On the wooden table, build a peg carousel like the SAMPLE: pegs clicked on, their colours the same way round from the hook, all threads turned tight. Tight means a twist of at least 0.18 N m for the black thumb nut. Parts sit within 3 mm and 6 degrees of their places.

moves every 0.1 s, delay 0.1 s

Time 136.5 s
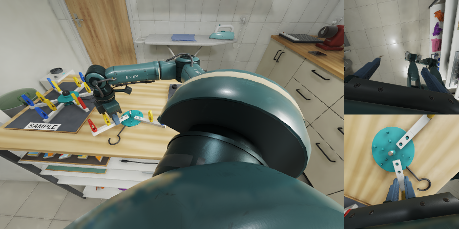C545 R443611344500600500565500424015e517555357 L409579183500600500544500590110e431536113 E435545

R497514503
R499513501
R500507500
hold
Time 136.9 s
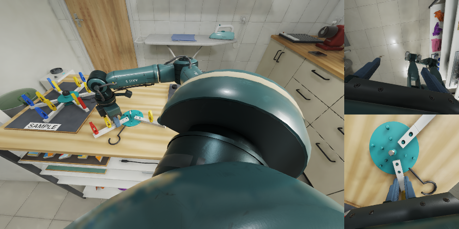C545 R442615345500600500564500423015e516557356 L409579183500600500544500590110e431536113 E435545

R500502500
R500502500500500501500
hold
hold
R500502500499500500513
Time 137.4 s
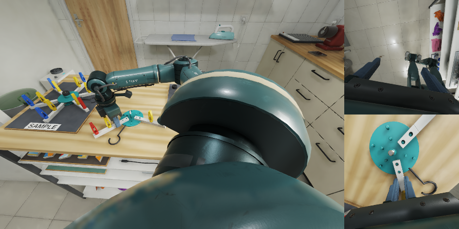C545 R442616345500600501564500424015e516557356 L409579183500600500544500590110e431536113 E435545

hold
hold
hold
R500498500
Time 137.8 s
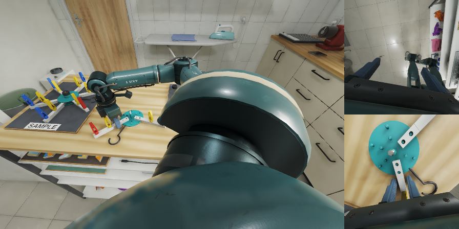C545 R443616345500600500564500424028e516557356 L409579183500600500544500590110e431536113 E435545

R500489500
R500478500
R502466500
R507459501500501500503
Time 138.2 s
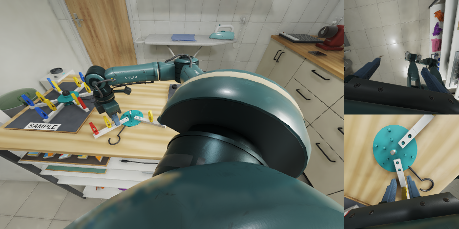C545 R443610345500600500564500424028e517556356 L409579183500600500544500590110e431536113 E435545

R523464503500500500500
R540476504
R550486505500501500500
R552493505500504500500
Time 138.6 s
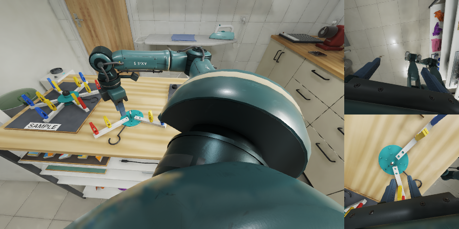C545 R455596346500600500564500423031e526550358 L409579183500600500544500590110e431536113 E435545

R553495505500506499500
R553496505499508499500
R553495505499510500500
R553495505500512500500
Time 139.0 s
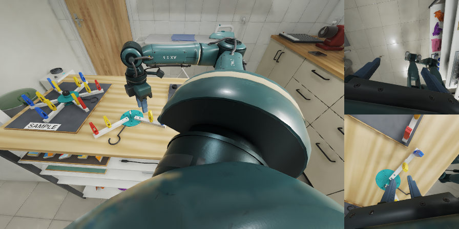C545 R477594348500600500556500417031e549543354 L409579183500600500544500590110e431536113 E435545

R553495505500514500500
R553495506500516499500
R553495506499520499500e545481461
R553496505499526500500e541485457
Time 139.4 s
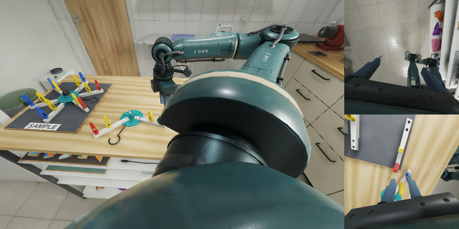C545 R503591350500600500532500405031e577530336 L409579183500600500544500590110e431536113 E435545

R551496505500531500500
R548497505500533500500
R534503504500523500500
R518510502500509499500
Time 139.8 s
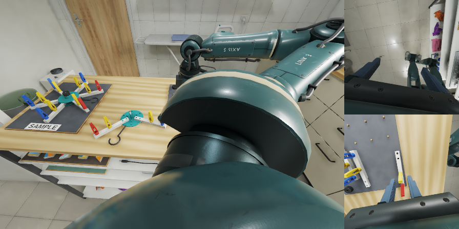C545 R521591352499600500493500400031e588526321 L409579183500600500544500590110e431537113 E435545

R507509501500502499500
R502504501
hold
hold
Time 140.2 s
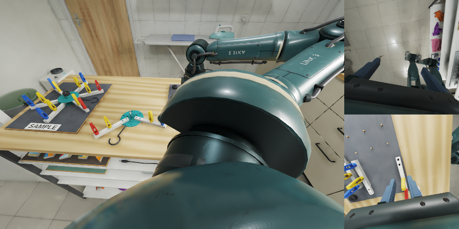C545 R524594352500600500489500401031e590525318 L409579183500600500544500590110e431537113 E435545

hold
R500509501
R500519501e498504505
R500527501e497505507
R499529500e495505509
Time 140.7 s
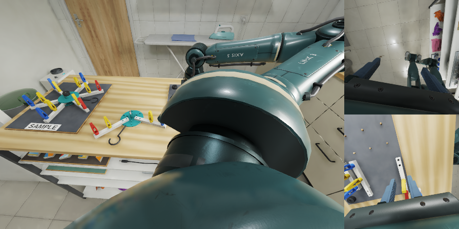C545 R524599352500600500489500401031e589526319 L409579183500600500544500590110e431537113 E435545

R500527500
R500523500
R500519500
R500516500
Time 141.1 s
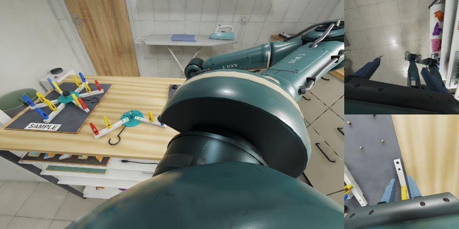C545 R524609352500600500489500401031e587527322 L409579183500600500544500590110e431537113 E435545

R500509500
hold
hold
R500500500499500500469
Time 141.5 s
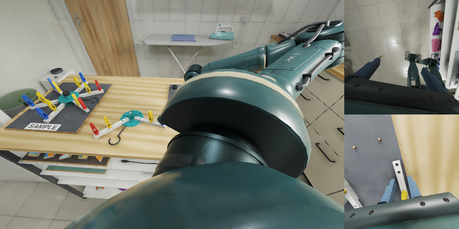C545 R524613352500600501489500401031e586527324 L409579183500600500544500590110e431537113 E435545

R500500500
hold
hold
hold
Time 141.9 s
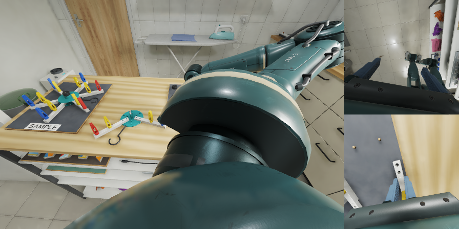C545 R524613352500600500489500401016e586527324 L409579183500600500544500590110e431537112 E435545

hold
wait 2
R500488500
R500475500
R499461500501499500500e508498487
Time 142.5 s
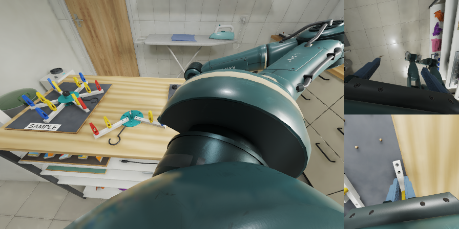C545 R524610352500600500489500401015e587527323 L409579183500600500544500590110e431537112 E435545

R495454499500496500500e507500490
R481460496500484500500e497503506
R466472492500471500500e485507524
R455486490500463500500e474510537
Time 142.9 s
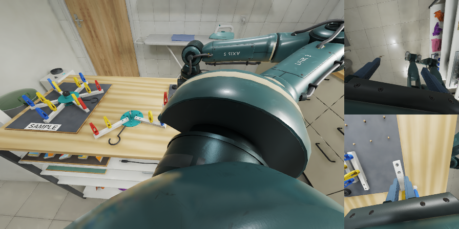C545 R516592351500600500512500401015e586527324 L409579183500600500544500590110e431537113 E435545

R451496489500460500500e467514542
R451501489500460500500
R451501489500459500500
R451501489501460500500
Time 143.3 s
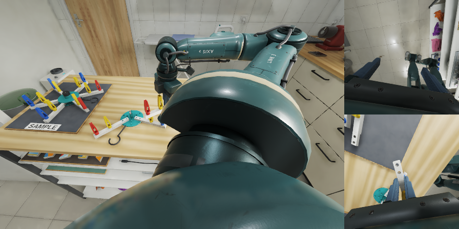C545 R498591347500600500560499420015e575532338 L409579183500600500544500590110e431537112 E435545

R451501489501460501500
R451501489500459501500
R451501489500459500500
R451504489500460500500
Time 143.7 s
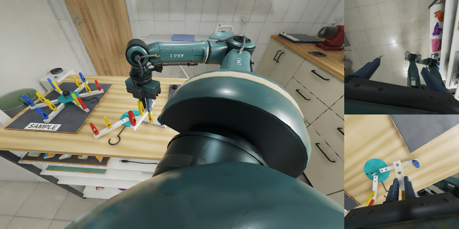C545 R475592342500600500597499476015e548543354 L409579183500600500544500590110e431537112 E435545

R454511490500462501500e451516511
R467528493501473501500
R481541496501485501500
R494540498500494500500
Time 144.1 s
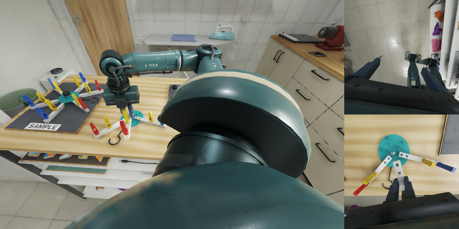C545 R460602339500600500599500516015e533550357 L409579183500600500544500590110e431537113 E435545

R499529499
R500515500
R501506500
hold
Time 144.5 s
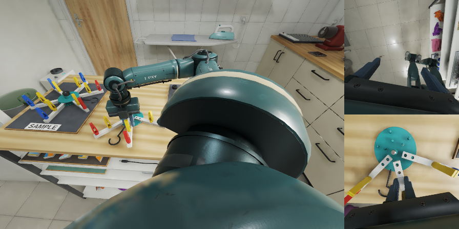C545 R460610339500600500598500518015e532552357 L409579183500600500544500590110e431537113 E435545

hold
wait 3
R499505501
R499511502
R499514501
